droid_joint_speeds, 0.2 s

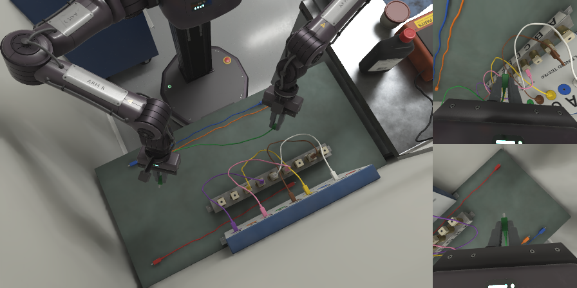R joints 130 57 -134 111 -73 -9 -3, 519 -360 207, 33 -26 -91, -63 -78 0, 12. L joints 102 39 -107 114 -52 -16 103, 520 38 180, 45 -32 -84, 81 54 22, 12. Torso joints 736. Base. Camera 685 -252 1143, -19 9 -98, 44 90 0

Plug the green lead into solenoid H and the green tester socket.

[-0.06, 0.32, 0.16, -0.24, 0.08, 0.01, -0.95, 1.00, -0.31, -0.28, 0.04, -0.08, 0.58, -0.67, 0.25, 1.00, 0.004, 0.000, 0.000, 0.00]
